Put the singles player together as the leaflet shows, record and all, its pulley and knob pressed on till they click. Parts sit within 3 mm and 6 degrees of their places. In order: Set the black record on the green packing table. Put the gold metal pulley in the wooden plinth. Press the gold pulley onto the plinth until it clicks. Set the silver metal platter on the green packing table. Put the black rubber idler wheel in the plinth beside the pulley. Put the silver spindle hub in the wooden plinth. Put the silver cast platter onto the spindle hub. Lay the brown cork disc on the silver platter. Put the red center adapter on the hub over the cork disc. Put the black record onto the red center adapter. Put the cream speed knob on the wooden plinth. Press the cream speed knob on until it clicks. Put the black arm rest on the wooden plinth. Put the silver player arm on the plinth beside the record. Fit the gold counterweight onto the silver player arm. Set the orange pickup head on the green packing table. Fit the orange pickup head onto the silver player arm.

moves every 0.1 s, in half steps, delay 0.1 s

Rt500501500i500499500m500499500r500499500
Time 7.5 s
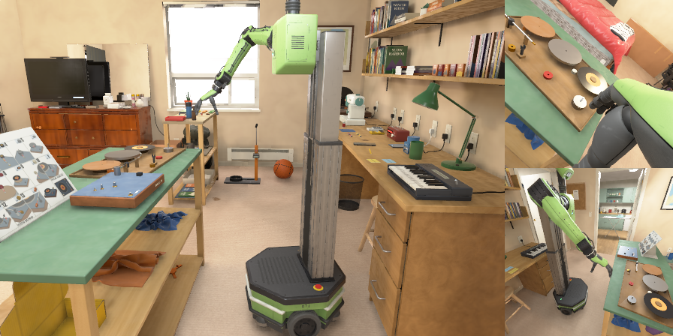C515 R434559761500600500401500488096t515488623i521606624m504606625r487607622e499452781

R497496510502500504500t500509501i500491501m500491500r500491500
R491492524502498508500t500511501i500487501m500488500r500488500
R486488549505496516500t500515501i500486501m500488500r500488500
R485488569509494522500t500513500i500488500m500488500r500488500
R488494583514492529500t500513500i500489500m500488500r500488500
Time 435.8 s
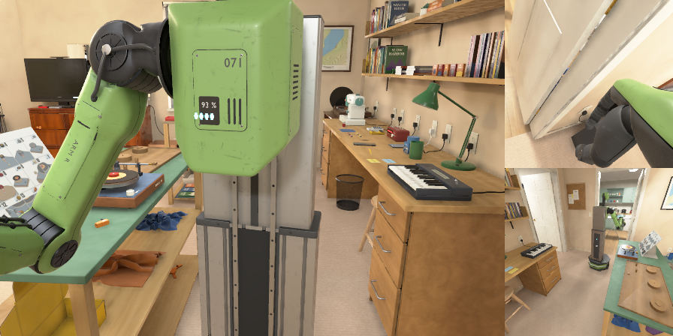C515 R384582308497600503419499441014t515526624i515567625m506544574r490540566e411568386

R500500502 B500500460
B500500453
B500500446
R498500502500502500500 B500500441
B500500435
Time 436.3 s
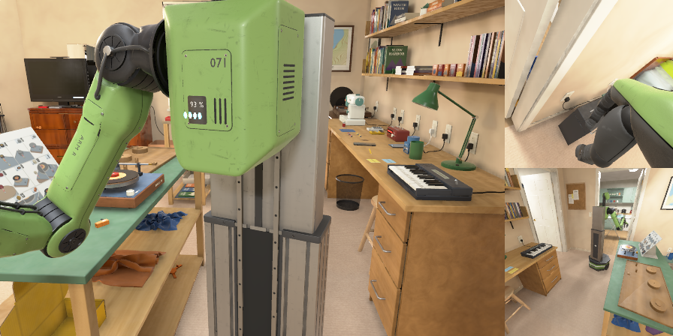C515 R370582327497600504411499455014t515526624i515567625m506544574r490540566e409568399

B500500430
B500500425
B500500421
B500500418
B500500415
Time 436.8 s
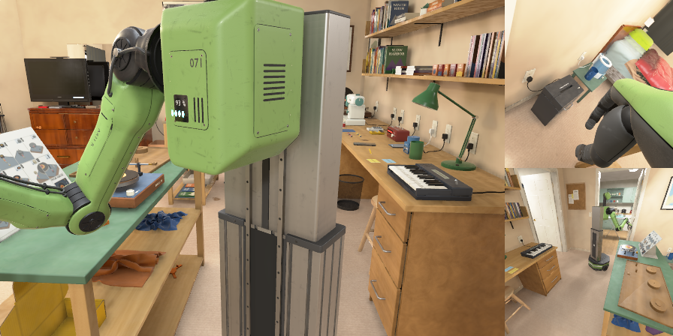C515 R354582364498600504402499481014t515526624i515567625m506544574r490540566e411568422

B500500414
B500500413
B500500412
B500500412
B500500414
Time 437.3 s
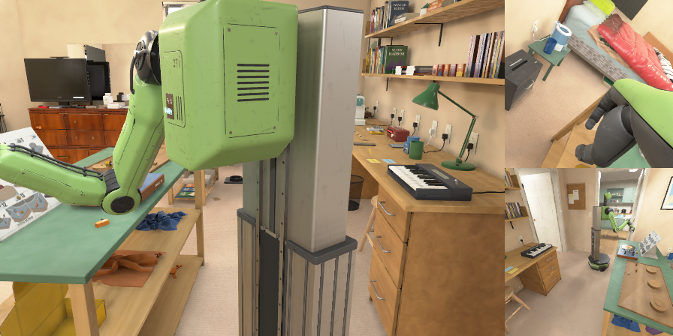C515 R348582410500600505401499512014t515526624i515567625m506544574r490540566e420568447

B500500416
B500500418
B500500421
B500500426
B500500430
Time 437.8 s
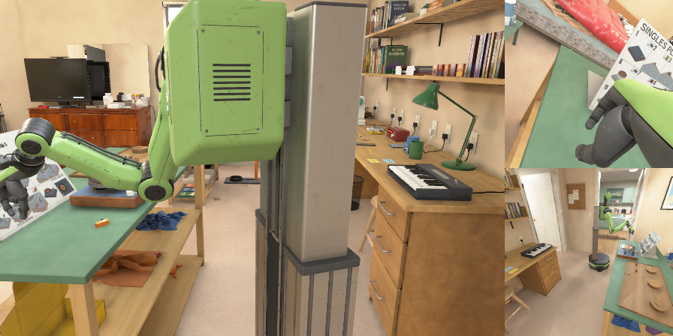C515 R357582453501600504409499541014t515526624i515567625m506544574r490540566e437568468

B500500436
B500500441
B500500447
B500500454
B500500462
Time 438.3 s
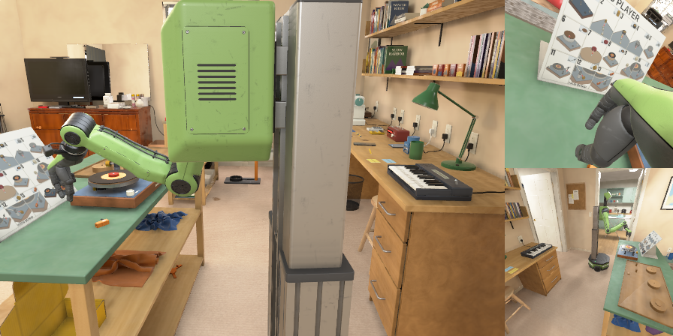C515 R371582482502600504420499559014t515526624i515567625m506544574r490540566e453568480

R500498498 B500500469
B500500476
B500500484
R498500498500498500500 B500500492
hold
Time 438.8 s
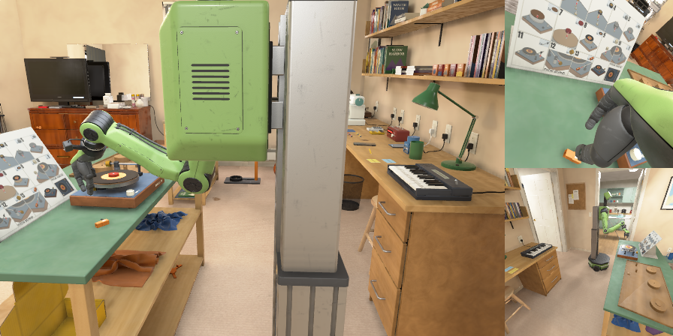C515 R378582493502600504425499566014t515526624i515567625m506544574r490540566e461568484

hold
R498516506502498498500
R499536514504496498500
R501556522504494496500
R503564528506492496500
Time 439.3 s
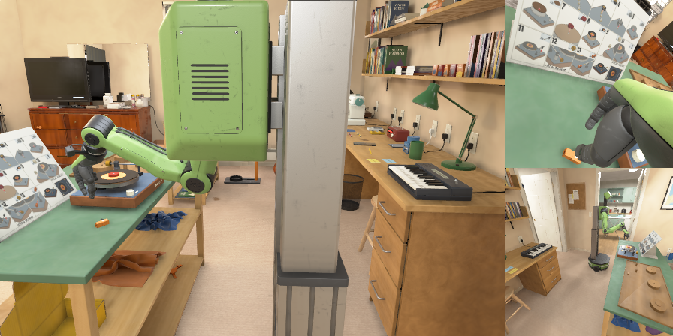C515 R378587495504600505424499565014t515526624i515567625m506544574r490540566e463568484

R505562528506492496500
R507552522504494498500
R507540516504494498500
R505526512
R502512506
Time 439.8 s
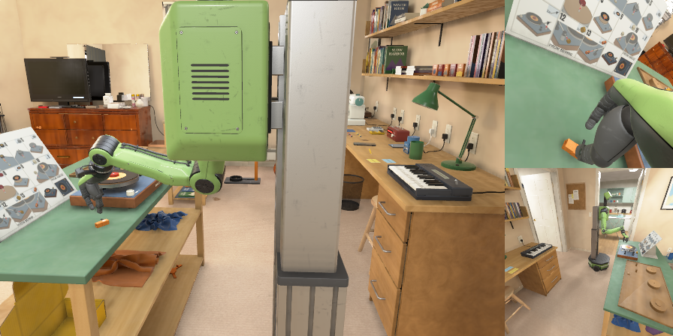C515 R379600501507599510420500560014t515526624i515567625m506544574r490540566e468569485

R502504502
hold
hold
R498512502
R498524502498500500500
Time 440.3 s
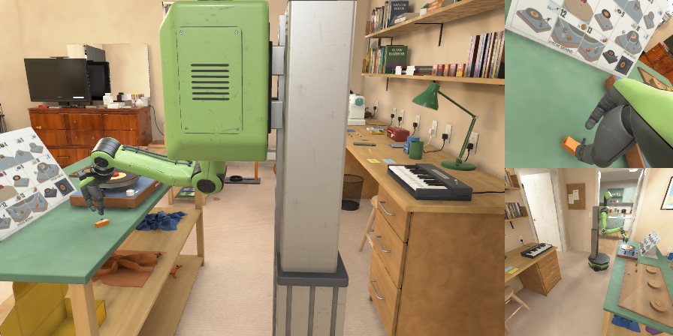C515 R380602501506599510420499560014t515526624i515567625m506544574r490540566e469569486

R500532502
R502532502498500502500
R502530502498500502500
R502526502498500502500
R500520500
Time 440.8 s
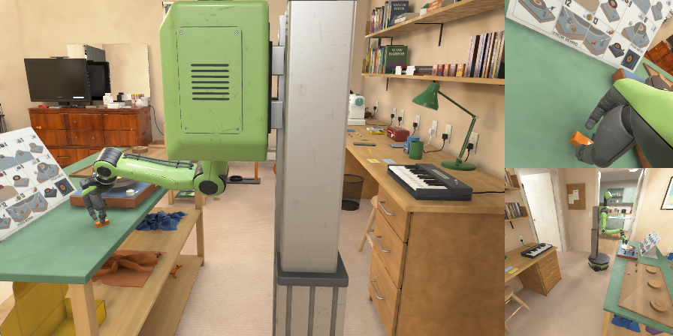C515 R380609502506600508420500560014t515526624i515567625m506544574r490540566e471570484

R500516500
R500508500
hold
hold
R500500500500500500500t500505500i500496500
hold
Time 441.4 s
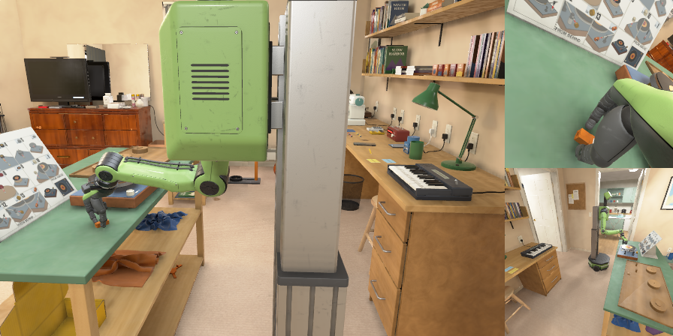C515 R380612502505600507419500559014t515526624i515567625m506544574r490540566e472570484

Ri500495500
Rt500504500i500495500
Rt500504500i501495500
Rt500504500i501495500
Rt500504500i501495500
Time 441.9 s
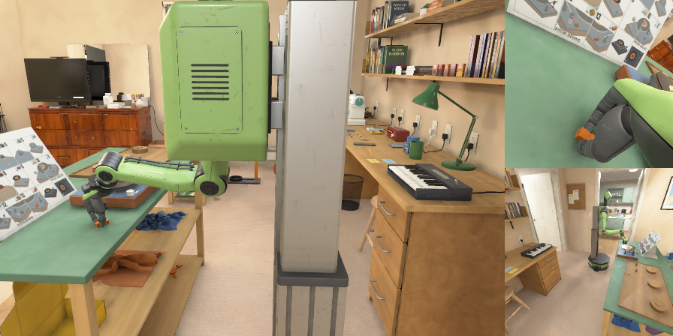C515 R380612502505600507419500559004t515533624i516560626m506544574r490540566e472570484

Rt501505498i501494498
Rt501512496i502488495m500500497r500500497
Rt502518493i503482492
Ri503484493m500500497r500500497
Rt502518494i502484494m500500497r500500497
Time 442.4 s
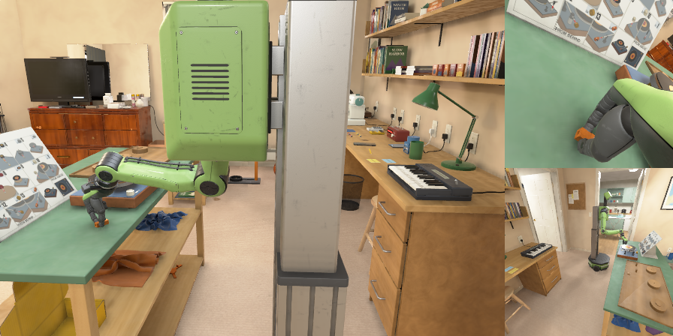C515 R380612502505600507419500559001t515535624i516558625m506544571r490541563e472570484

Rm500500497
Rm500500497r500500497
hold
R500492498i503483493m500500497r500501497
R500480498
